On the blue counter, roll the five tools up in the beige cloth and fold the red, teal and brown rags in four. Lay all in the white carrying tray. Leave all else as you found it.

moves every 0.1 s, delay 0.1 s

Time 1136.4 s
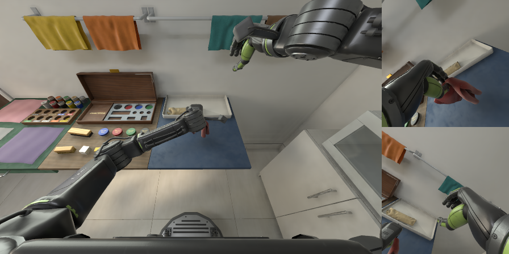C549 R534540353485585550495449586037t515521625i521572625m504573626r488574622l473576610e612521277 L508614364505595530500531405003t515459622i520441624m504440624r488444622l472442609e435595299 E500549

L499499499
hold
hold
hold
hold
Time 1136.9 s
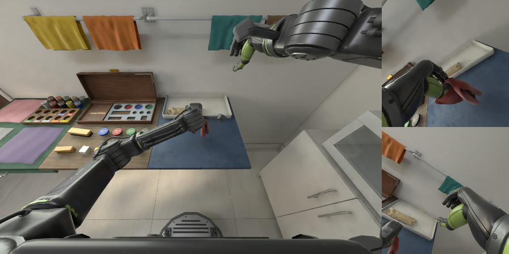C549 R534540353485585550495449586037t515521625i521572625m504573626r488574622l473576610e612521277 L507614365505595531500531405003t515459622i520441624m504440624r488444622l472442609e434595299 E500549

hold
hold
hold
hold
hold
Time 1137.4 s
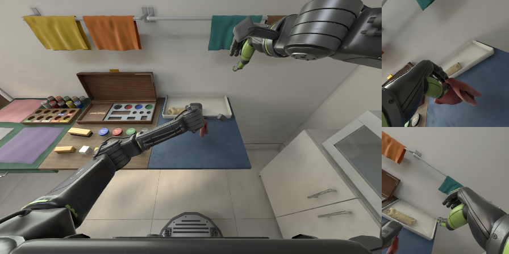C549 R534540353485585550495449586037t515521625i521572625m504573626r488574622l473576610e612521277 L507614365505595531500531405003t515459622i520441624m504440624r488444622l472442609e434595299 E500549

hold
hold
hold
hold
hold
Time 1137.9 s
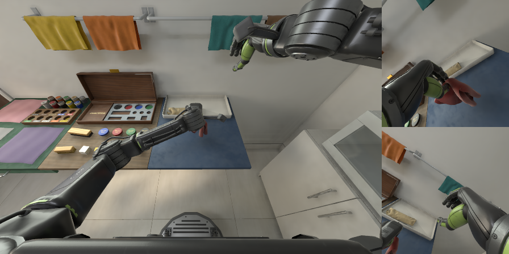C549 R534540353485585550495449586037t515521625i521572625m504573626r488574622l473576610e612521277 L507614365505595531500531405003t515459622i520441624m504440624r488444622l472442609e434595299 E500549

hold
hold
hold
hold
hold
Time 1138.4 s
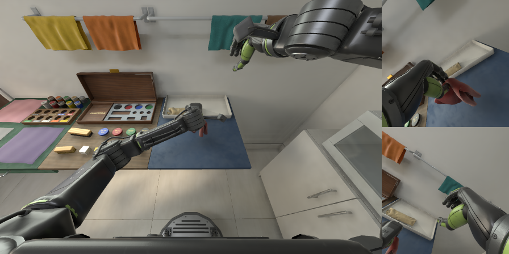C549 R534540353485585550495449586037t515521625i521572625m504573626r488574622l473576610e612521277 L507614365505595531500531405003t515459622i520441624m504440624r488444622l472442609e434595299 E500549

hold
hold
hold
hold
L493494495498498500500
L487489490495495500500
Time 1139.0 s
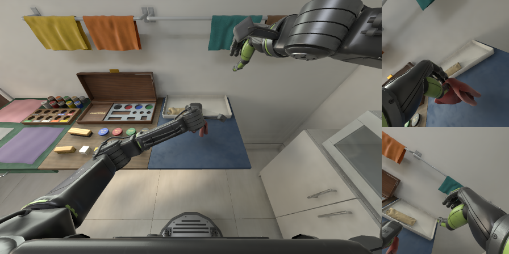C549 R534540353485585550495449586037t515521625i521572625m504573626r488574622l473576610e612521277 L507614364505595531500531405003t515459622i520441624m504440624r488444622l472442609e434595299 E500549

L482486487493493501500
L481485485493492501500
L483486487493493501500
L487489490494494501500i500505499
L492493494
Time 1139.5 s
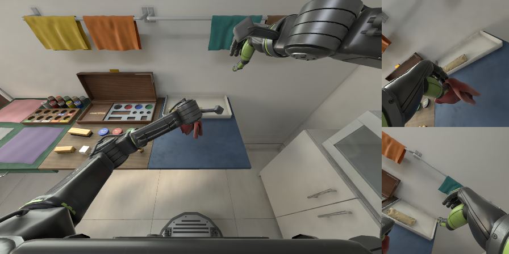C549 R534540353485585550495449586037t515521625i521572625m504573626r488574622l473576610e612521277 L498607358500598519512519403003t515459622i520441624m504440624r488444622l472442609e433593300 E500549

L497497497t502493498
Li500505498m500503499
Lr500501500
Lt502492497i500506498l500501500
hold
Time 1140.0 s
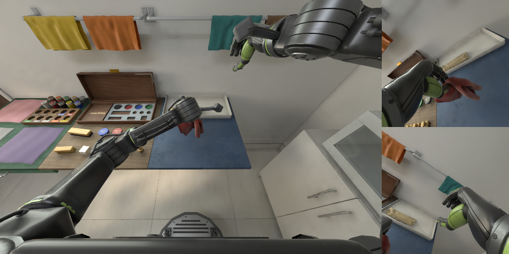C549 R534540353485585550495449586037t515521625i521572625m504573626r488574622l473576610e612521277 L497606357500598518514518402003t515459622i521442625m504440624r488445622l472442609e433592301 E500549

B501499500
B506495500
B514488500
B523481500
L503501503 B531475500
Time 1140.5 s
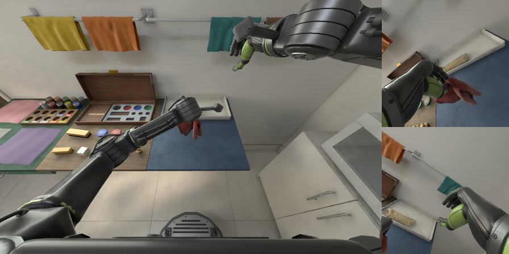C549 R534540354485585550495449586037t515521625i521572625m504573626r488574622l473576610e613521278 L498606358500598518514518403003t515459622i521442625m504440624r488445622l472443609e433592301 E500549

B539468500
B544464500
B548461500
B549459500
B551458500
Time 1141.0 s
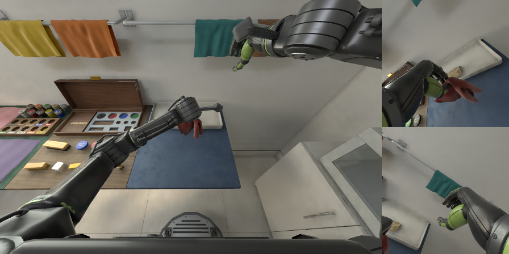C549 R534540354485585550495449586037t515521625i521572625m504573626r488574622l473576610e610521275 L497606357500598518514517402003t515459622i521442625m504440624r488445622l472443609e430592298 E500549

B549460500
B547461499
B542465500
B537470500
B530476500
